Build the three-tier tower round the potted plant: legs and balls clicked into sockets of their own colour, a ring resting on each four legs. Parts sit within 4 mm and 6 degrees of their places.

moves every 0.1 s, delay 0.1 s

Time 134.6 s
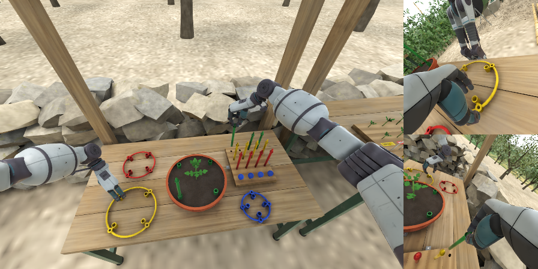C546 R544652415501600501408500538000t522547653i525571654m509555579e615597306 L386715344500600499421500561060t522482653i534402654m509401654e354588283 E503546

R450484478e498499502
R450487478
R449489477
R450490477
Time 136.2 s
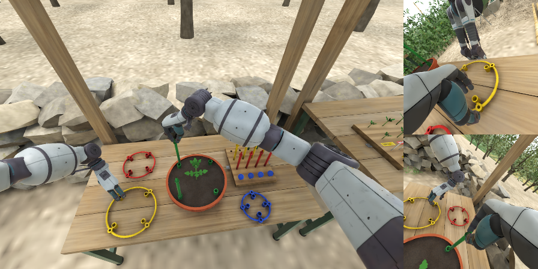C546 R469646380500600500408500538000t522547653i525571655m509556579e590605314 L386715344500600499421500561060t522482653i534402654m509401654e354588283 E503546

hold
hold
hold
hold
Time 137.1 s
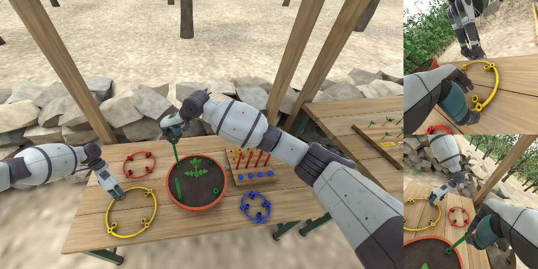C546 R469647379500600500407500538000t522547653i525571655m509556579e590606314 L386715344500600500421500561060t522482653i534402654m509401654e354588283 E503546

R501508500e501500499
R500508500e501500500
R500507500
R500509499
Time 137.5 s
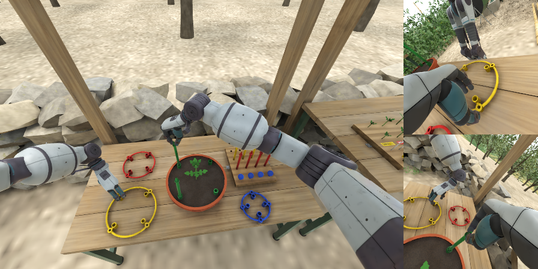C546 R469650380500600500407500538000t522547653i525571655m509556579e590607313 L386715345500600500421500561060t522482653i534402654m509401654e354588283 E503546

R501506499
R501503500
hold
hold
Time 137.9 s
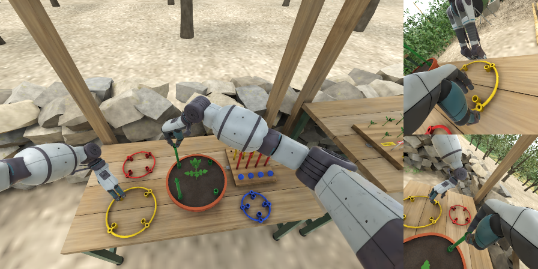C546 R470653379500600500407500538000t522547653i525571655m509556579e591608313 L386714344500600500421500561060t522482653i534402654m509401654e354588283 E503546

hold
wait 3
R501503499
R503506498
R503510498
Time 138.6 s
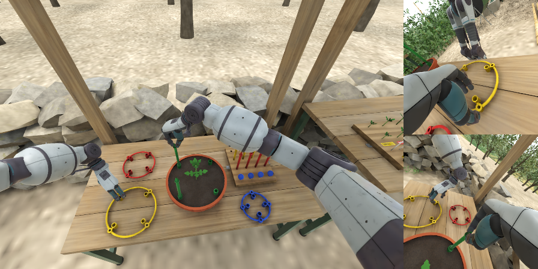C546 R470654379500600500407500538000t522547653i525571655m509556579e591608312 L386715344500600499421500561060t522482653i534402654m509401654e354588283 E503546

R503511498
R501512499
R501515499
R500517500
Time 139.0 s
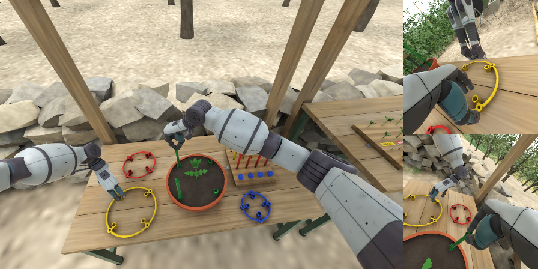C546 R470656379499600501407499538000t522546653i525570654m509556579e591610312 L386715345500600500421500561060t522482653i534402654m509401654e354588284 E503546

R501518500t501509498
R502519500
hold
hold
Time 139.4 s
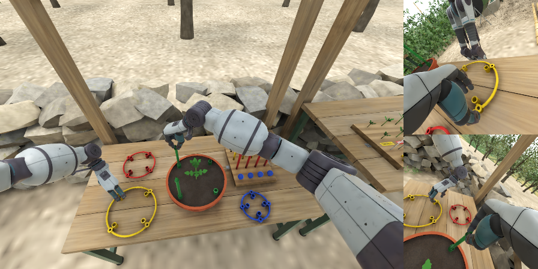C546 R470656380498600501408498538000t522546653i525570654m509556579e591610312 L386715345500600499421500561060t522482653i534402654m509401654e354588284 E503546

hold
R502513500
R502508500
R501503500
R501499500t501506498i501494499
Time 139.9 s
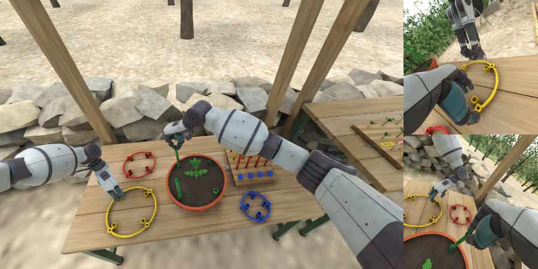C546 R471656379499600501408499538000t521546653i525570654m509556579e591610311 L386715344500600499421500561060t522482653i534402654m509401654e354588283 E503546

R501498500t500502499i500498499
Rt500499500i500500499
Ri500500499
Rt500499500i500501500
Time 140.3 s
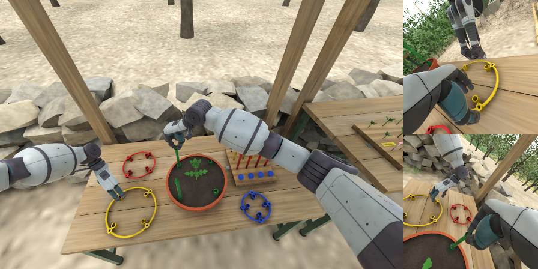C546 R471655378500600500407500538000t521545653i525572654m509556579e592609311 L386714344500600500421500561060t522482653i534402654m509401654e354587283 E503546

hold
Rt500497500i499502500
Rt500496500i499504500
Ri500503500
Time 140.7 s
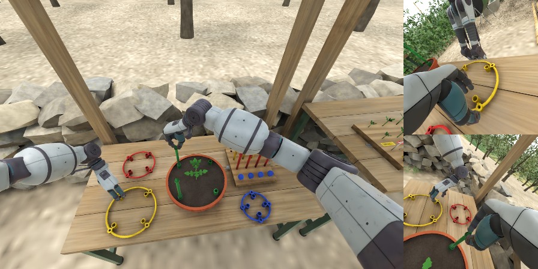C546 R471655378500600500407500538001t521543653i524573654m509556579e592609311 L386714344500600500421500561060t522482653i534402654m509401654e354588283 E503546

Rt500496500m500499503
R500500500i500501500m500497505
R500495500m500498509
R500488500i499501501m500500508
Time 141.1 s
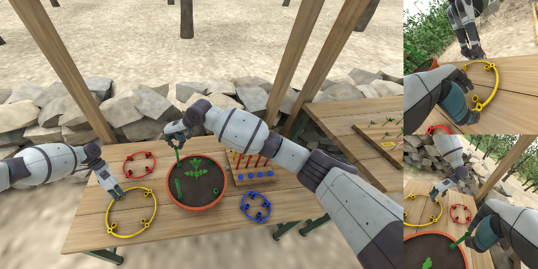C546 R471655379500600500407500538006t521539653i524576654m509553583e592609311 L386714344500600500421500561060t522482653i534402654m509401654e354588283 E503546

R504476501i499501501m500501505
R510467504m500500503
R521466510m500500503
R532472514e521481502
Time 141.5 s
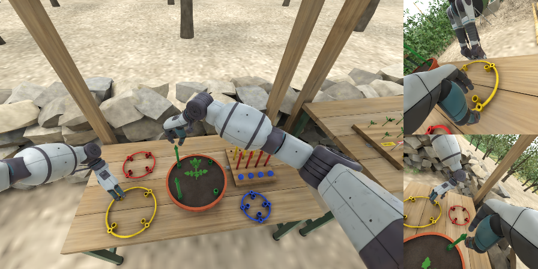C546 R474644380500600501407500538007t521539653i523578655m509553590e595604313 L386714345500600500421500561060t522482653i534402654m509401654e354588283 E503546

R543484518m500501502e526484497
R550492522
R553502523
R552507522
